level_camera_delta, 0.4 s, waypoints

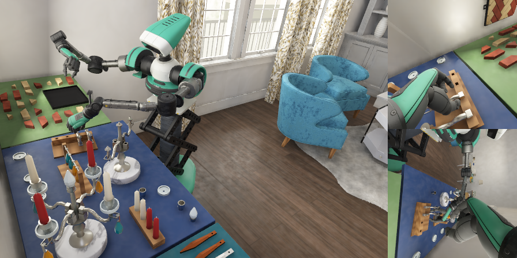R -617 572 1383, -10 77 -63, 98 -2 -18, 14, tips 15 26 124, 15 67 126, 6 43 74, -10 41 66, -21 39 59. L -542 795 1199, -19 92 35, 88 0 48, 19, tips 15 -23 124, 15 -71 125, 6 -44 74, -10 -40 66, -22 -39 59. Base. Camera 891, 5 52 85, 100 -9 0

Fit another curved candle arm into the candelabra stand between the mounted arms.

R500500500t500500500i500499500m500501500l500500500 L492535514500501500499t500500500i500501500m500500500l500500500 B500500500
